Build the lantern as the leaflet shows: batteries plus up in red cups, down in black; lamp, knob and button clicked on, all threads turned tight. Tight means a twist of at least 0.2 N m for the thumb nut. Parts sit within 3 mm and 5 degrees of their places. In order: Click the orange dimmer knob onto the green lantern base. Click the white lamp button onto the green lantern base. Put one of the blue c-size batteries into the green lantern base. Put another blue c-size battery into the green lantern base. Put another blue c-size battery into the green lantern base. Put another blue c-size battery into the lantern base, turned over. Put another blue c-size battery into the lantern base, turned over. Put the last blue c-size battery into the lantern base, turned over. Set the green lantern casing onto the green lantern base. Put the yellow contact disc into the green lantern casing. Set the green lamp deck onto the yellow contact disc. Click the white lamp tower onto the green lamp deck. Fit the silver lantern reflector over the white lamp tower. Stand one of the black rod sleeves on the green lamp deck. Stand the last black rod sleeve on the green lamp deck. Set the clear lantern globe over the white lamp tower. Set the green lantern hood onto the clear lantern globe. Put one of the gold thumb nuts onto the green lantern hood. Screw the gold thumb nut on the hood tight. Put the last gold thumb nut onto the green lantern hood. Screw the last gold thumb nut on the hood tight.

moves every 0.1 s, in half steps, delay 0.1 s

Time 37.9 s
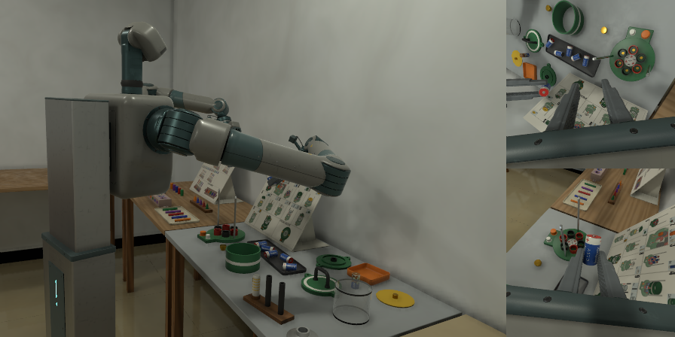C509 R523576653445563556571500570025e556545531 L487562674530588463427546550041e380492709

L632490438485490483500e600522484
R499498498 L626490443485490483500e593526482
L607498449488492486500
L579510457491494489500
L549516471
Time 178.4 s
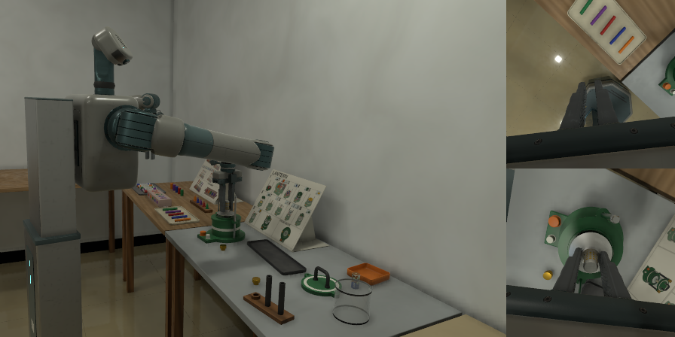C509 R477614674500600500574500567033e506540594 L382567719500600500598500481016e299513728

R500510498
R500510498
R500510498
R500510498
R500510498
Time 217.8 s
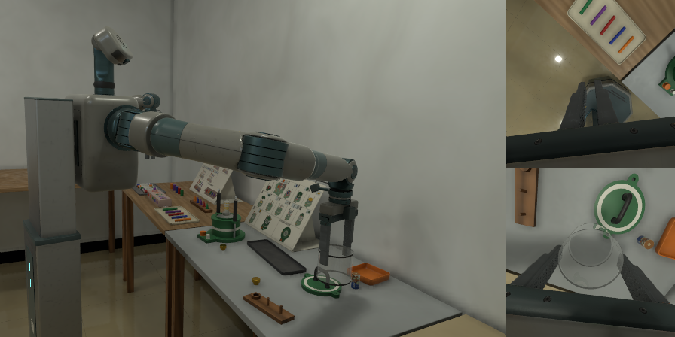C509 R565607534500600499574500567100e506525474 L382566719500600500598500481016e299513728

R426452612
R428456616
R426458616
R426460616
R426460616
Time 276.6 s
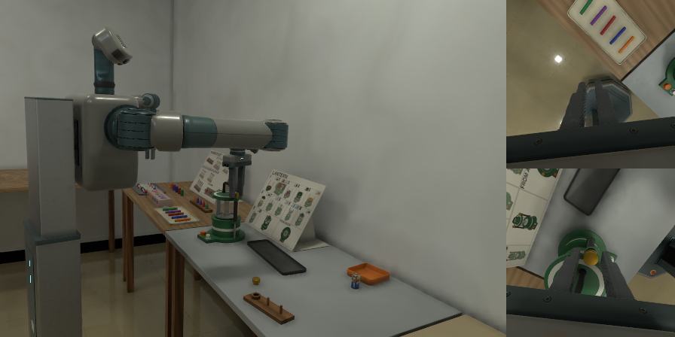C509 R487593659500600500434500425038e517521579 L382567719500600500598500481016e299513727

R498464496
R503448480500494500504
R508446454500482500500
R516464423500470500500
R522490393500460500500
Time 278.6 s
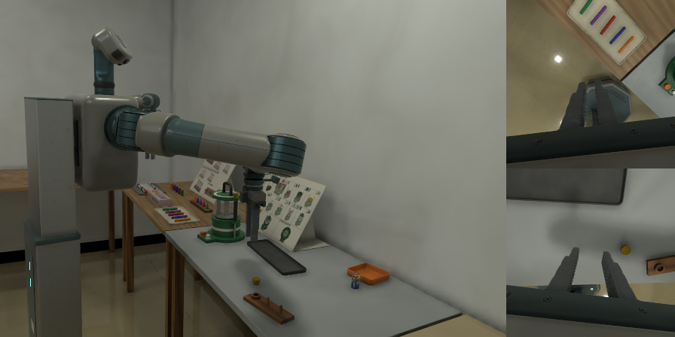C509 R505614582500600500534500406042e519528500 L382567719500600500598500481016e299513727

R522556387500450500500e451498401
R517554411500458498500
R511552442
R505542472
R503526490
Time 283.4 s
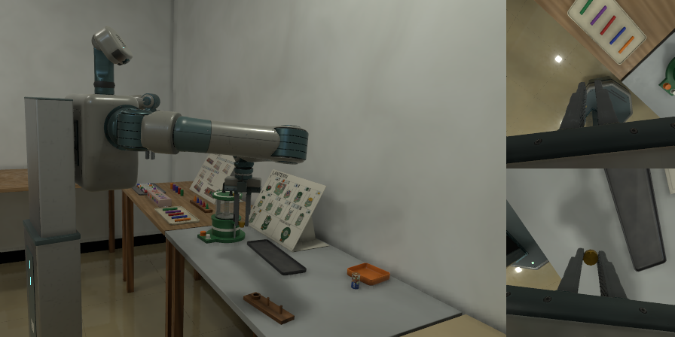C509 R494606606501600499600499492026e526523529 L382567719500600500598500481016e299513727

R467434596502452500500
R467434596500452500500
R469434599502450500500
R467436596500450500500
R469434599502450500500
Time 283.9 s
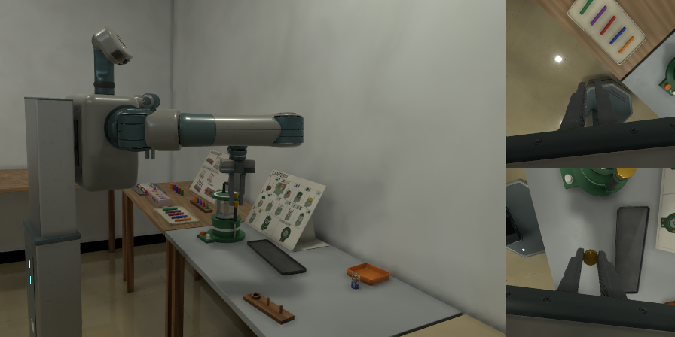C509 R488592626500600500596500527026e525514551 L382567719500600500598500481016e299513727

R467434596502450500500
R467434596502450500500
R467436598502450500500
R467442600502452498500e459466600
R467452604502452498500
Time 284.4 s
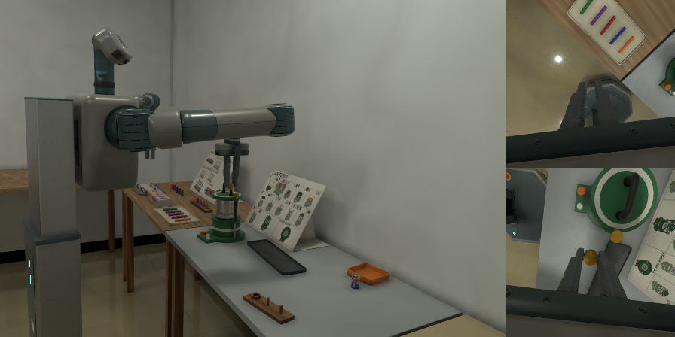C509 R481579647500600500581500559026e519507571 L382567719500600500598500481016e299513727

R464466608502452498500
R462482610500450500500
R462496610502450500500
R464514608502450500500
R464532606502452500500
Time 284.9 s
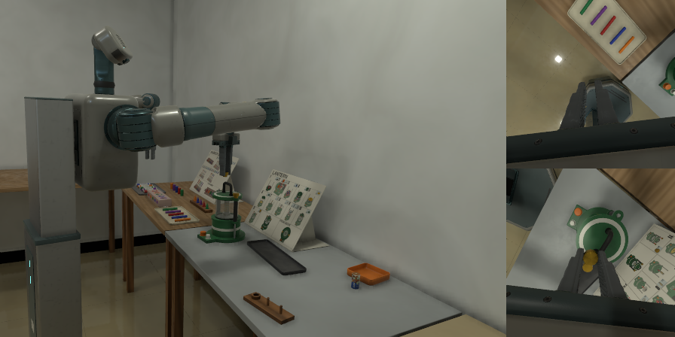C509 R474573670500600499555501584026e509504592 L382567719500600500598500481016e299513727

R469550593502452500500
R476562573502452498500
R486568547504460498500
R491564524
R498550508
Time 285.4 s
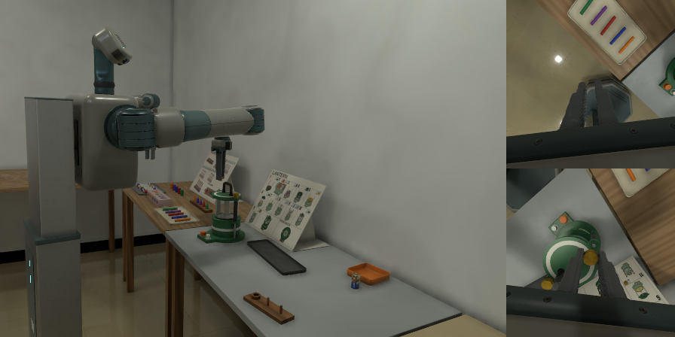C509 R467582688500600500524501597026e497512608 L382567719500600500598500481016e299513728

hold
hold
R498502498500500500500
hold
hold
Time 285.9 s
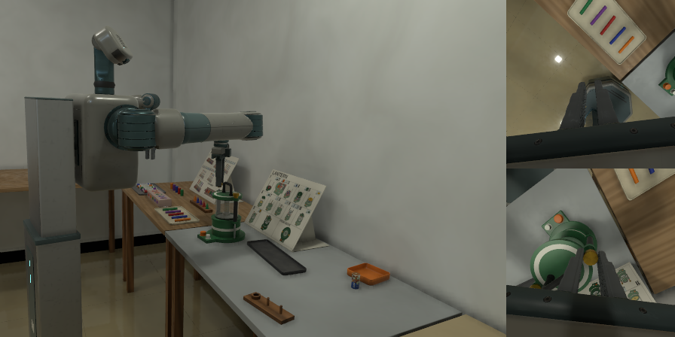C509 R467589690500600501519499598026e497516609 L382567719500600500598500481016e299513727

hold
hold
R500496494
hold
R500496494
hold
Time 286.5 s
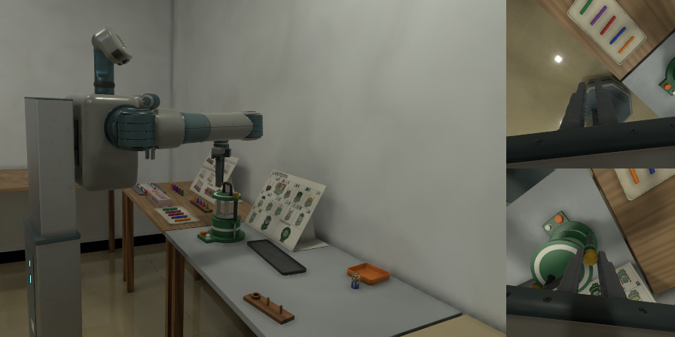C509 R467589690500600501519499598026e497516609 L382567719500600500598500481016e299513728

R500498496
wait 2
R500500498
R498504498
R498508496
R498512496
R498512496
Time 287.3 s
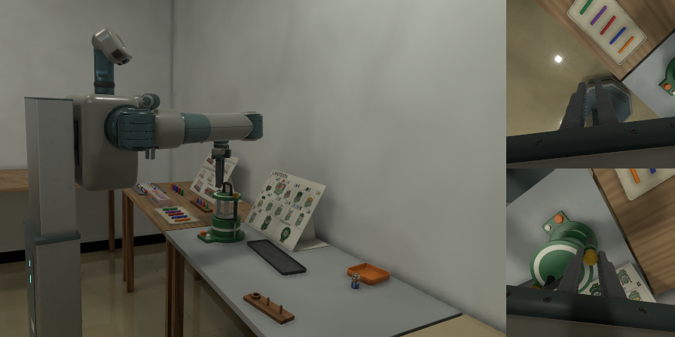C509 R467590690500600500519500598026e497516609 L382567719500600500598500481016e299513728

R498512498
R498508498
R500498496
hold
hold
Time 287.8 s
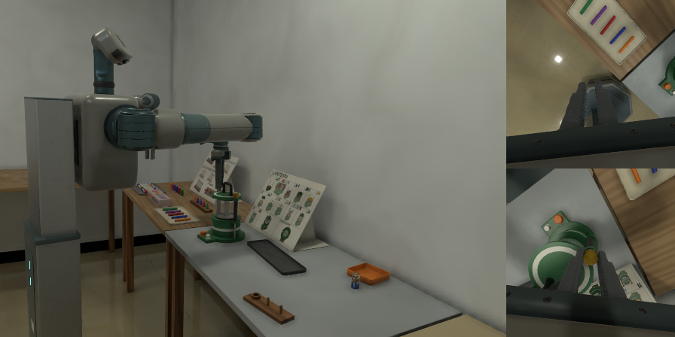C509 R467592690500600501519499598025e497517609 L382567719500600500598500481016e299513728

hold
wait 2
R500498498500506500500
R500498498500542500500
R500498498500584500500
R500500498500616500500
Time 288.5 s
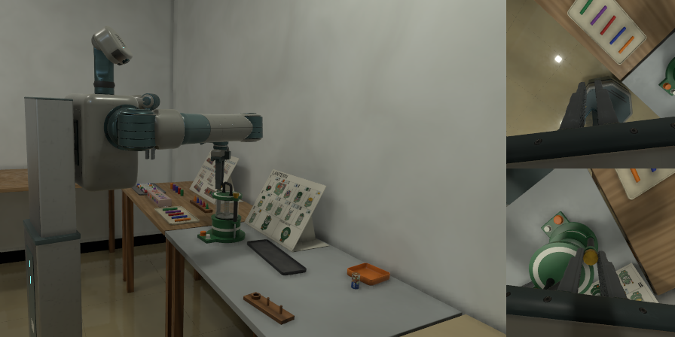C509 R467592690500600500525500597025e497517609 L382567719500600500598500481016e299513728

R500500498500628500500
R500500498500632500500
R500500498500632500500
R502500498500634500500
R502500498500634500500
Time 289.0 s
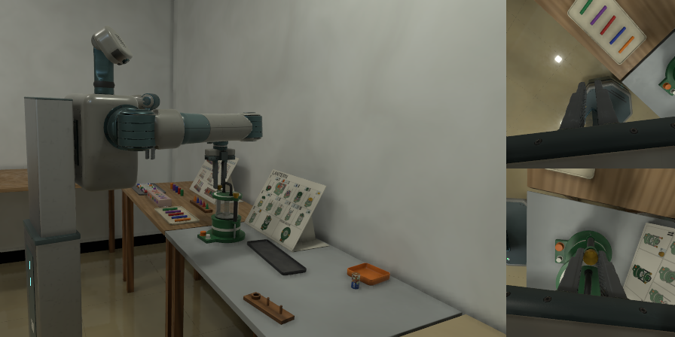C509 R467592689500600500590500543025e497517610 L382567719500600500598500481016e299513728

R502500498500634500500
R502500498500634500500
R502500498500634500500
R502500498500634500500
R502500498502634500500
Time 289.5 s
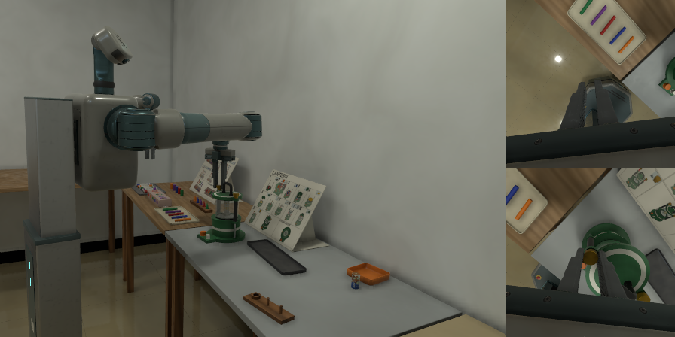C509 R467592689500600500587500451025e496516610 L382567719500600500598500481016e299513728

R502500498502634498500
R502500498500634498500
R502500498500634498500
R502500498500634500500
R502500496500632500500
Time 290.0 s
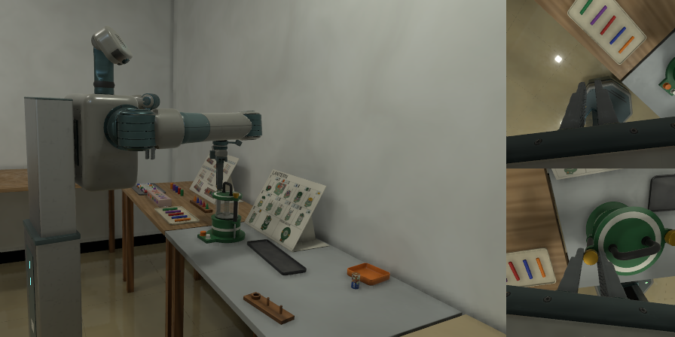C509 R467592690500600499511499401025e496516610 L382567719500600500598500481016e299513728

R502500496500634500500
R502498496500626500500
R502496496500592500500
R502494496
hold
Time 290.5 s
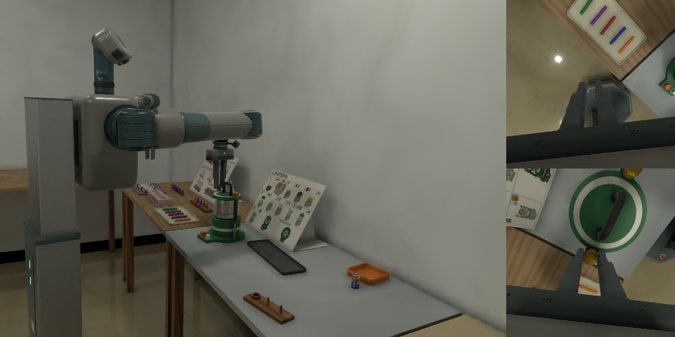C509 R467592690500600500429499430025e496515610 L382567719500600500598500481016e299513728

hold
hold
hold
R502496496500498498510
R504496496500490498500
R502498496500450498500
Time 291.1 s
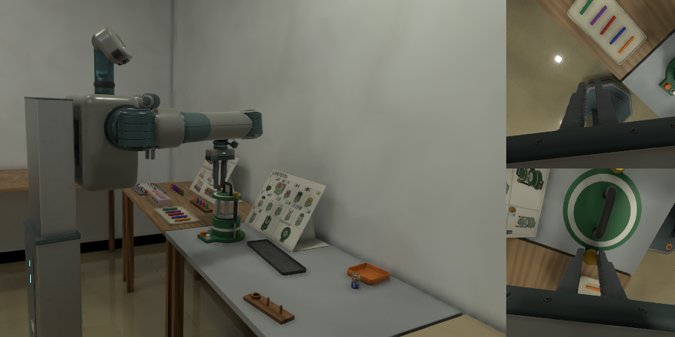C509 R467592690500600500424500435030e496515610 L382567719500600500598500481016e299513728

R500500498500406500500
R498500498500374500500
R500498498500360500500
R500498498500358500500
R500498496500356500500
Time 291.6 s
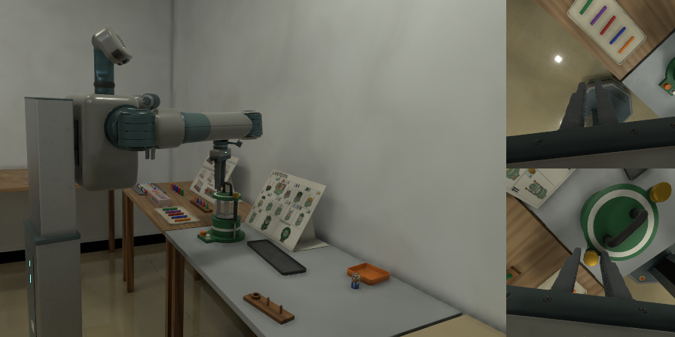C509 R467592690500600500475500403035e496515610 L382567719500600500598500481016e299513727

R500498496500356500500
R498498496502354500500
R500498498502356500500
R500498498500356500500
R498498498500356500500
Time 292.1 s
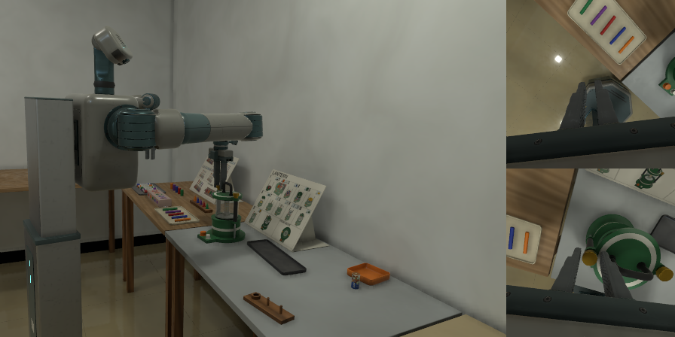C509 R467592690500600500570500429035e497517609 L382567719500600500598500481016e299513728

R498498498500354500500
R498498498500354500500
R500496496500356500500
R500496496500356500500
R500498496500356500500
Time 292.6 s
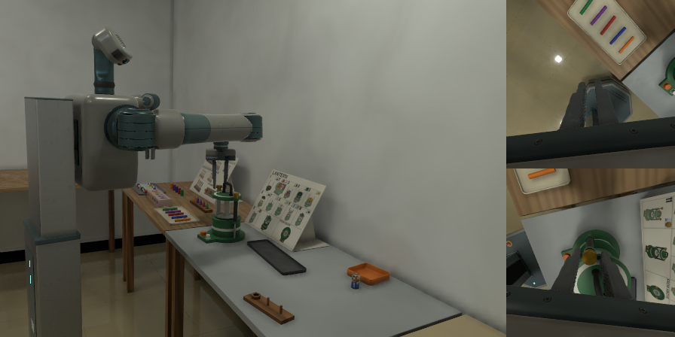C509 R467592690500600500597500524035e497517610 L382567719500600500598500481016e299513727

R498498496500356500500
R498498496500356500500
R498498498500356500500
R500498498500356500500
R500498498500356500500
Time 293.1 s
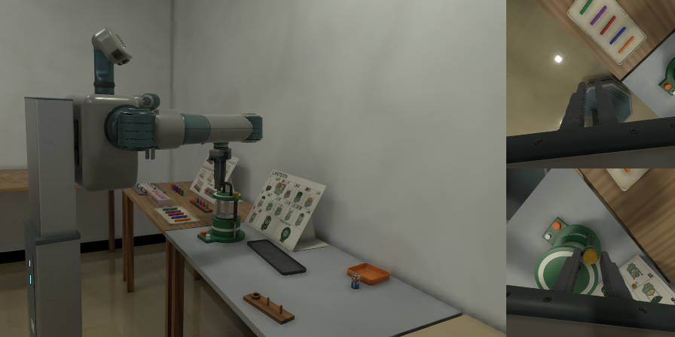C509 R467592690500600500530500596035e497518609 L382567719500600500598500481016e299513728

R500498496500356500500
R500498496500354500500
R500498496500354500500
R500498496500354500500
R500498496500356500500
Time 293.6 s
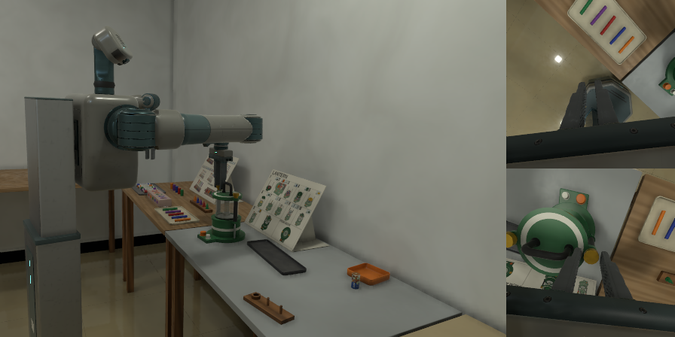C509 R467592690500600500433500574035e497519609 L382567719500600500598500481016e299513728

R500498498500356500500
R500498498500364498465
R498498498500404498500
R498498496500456498500
R502498494500530500500
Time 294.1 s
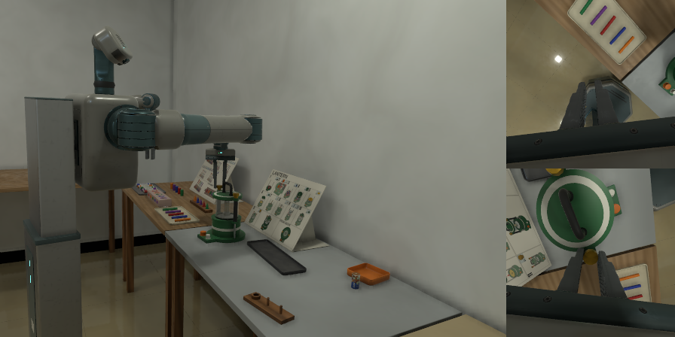C509 R467592690500600500401500487026e496519610 L382567719500600500598500481016e299513727

R502498494500588500500
R502498496500626500500
R502498496500642500500
R500498496500646500500
R500498496500648500500
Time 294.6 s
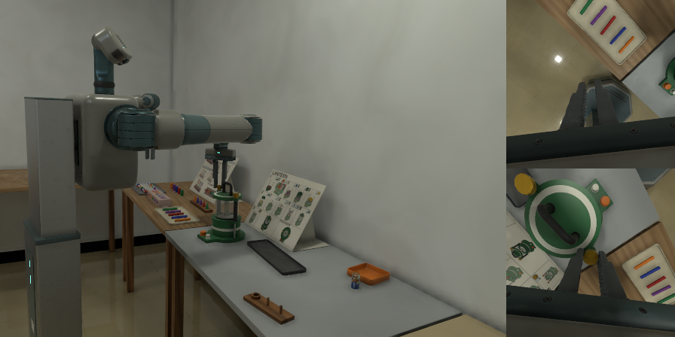C509 R467592690500600500407500537025e497519610 L382567719500600500598500481016e299513728

R500498496500648500500
R500498496500646500500
R500498496500644500500e498496504
R500498496500644500500
R500498496500644500500
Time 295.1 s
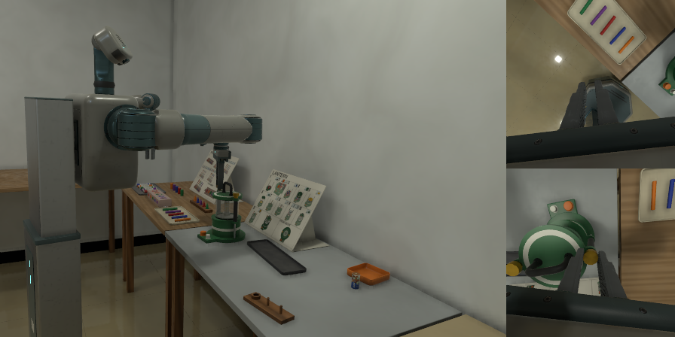C509 R467592690500600500485500599025e497519610 L382567719500600500598500481016e299513728

R500498496500646500500
R500498496500646500500
R500498496500646500500
R500498496500644500500
R500498496500644500500
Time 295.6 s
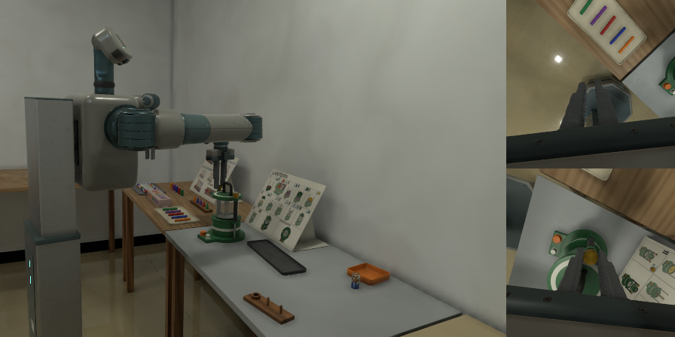C509 R467592690500600500578500563025e497518609 L382567719500600500598500481016e299513728

R502498496500644500500
R502498496500644500500
R502498496500644500500
R502498496500646500500e496490504
R502498496500646500500
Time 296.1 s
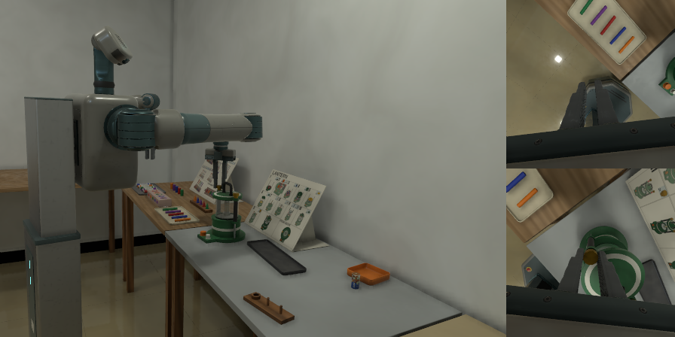C509 R467592690500600500594500466025e497517609 L382567719500600500598500481016e299513728

R502498496500646500500
R502498496500644500500
R502498496500644498500
R502498496500644498500
R502498496500644498500
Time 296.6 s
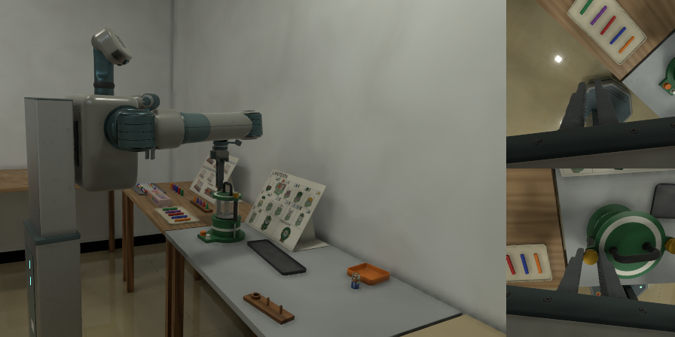C509 R467592690500600500519500402025e496515610 L382567719500600500598500481016e299513728

R502498496500646500500
R502498496500638500500
R502498496500600500500
hold
hold
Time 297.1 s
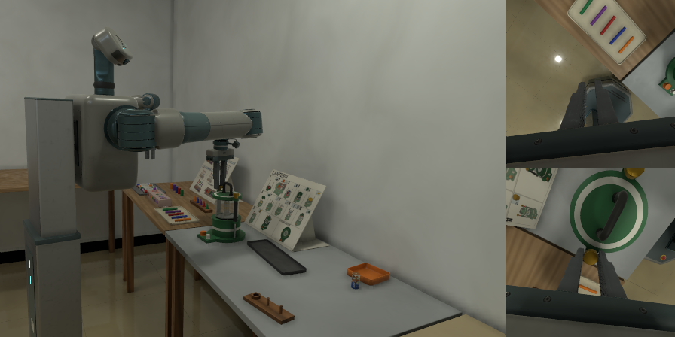C509 R467592690500600500429500429025e496514610 L382567719500600500598500481016e299513728

hold
hold
hold
R502500494498498498510
R502500494498488498500
R502500494498450498500
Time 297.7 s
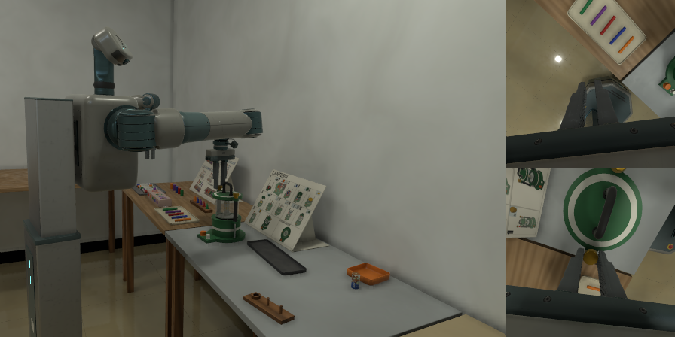C509 R467592690500600500424500436030e496514610 L382567719500600500598500481016e299513728

R498498498500408500500
R498498498500374500500
R498498498500360500500
R500498496500356500500
R500498496500356500500
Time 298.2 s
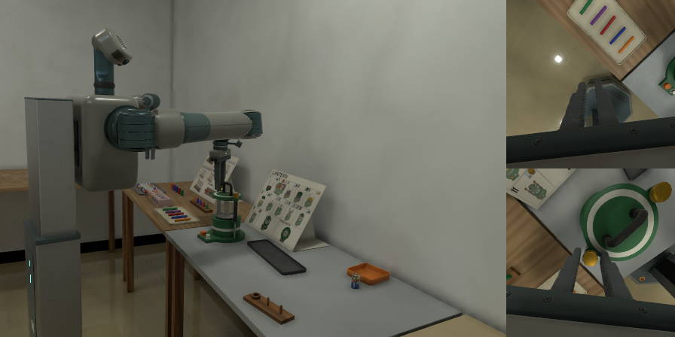C509 R467592689501600500475500403035e496515610 L382567719500600500598500481016e299513728

R498498498500356500500
R498498498500356500500
R498498498500356500500
R498498498500354500500
R500498496500354502500
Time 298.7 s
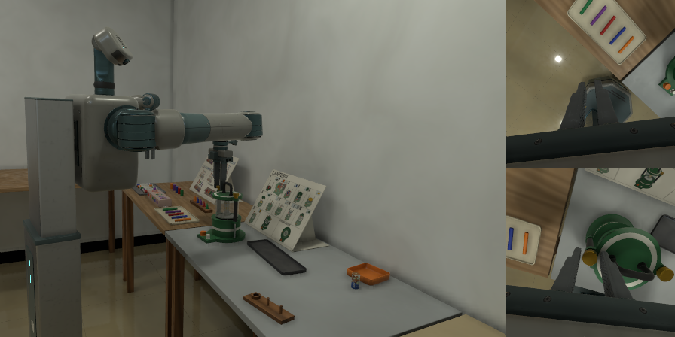C509 R467592690501600500570500429035e496516610 L382567719500600500598500481016e299513728

R500498496500356502500
R500498496500356500500
R498498498502356500500
R498498498500356500500
R498498498500356500500
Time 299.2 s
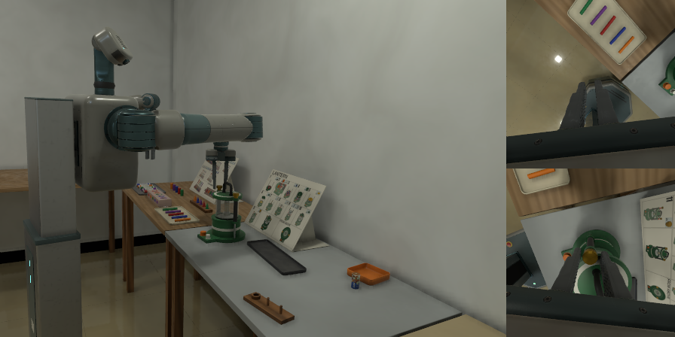C509 R467592690500600500597500524035e497517609 L382567719500600500598500481016e299513728

R500498496500356500500
R500498496500354500500
R500498496500354500500
R498498496500356500500
R498498498500356500500
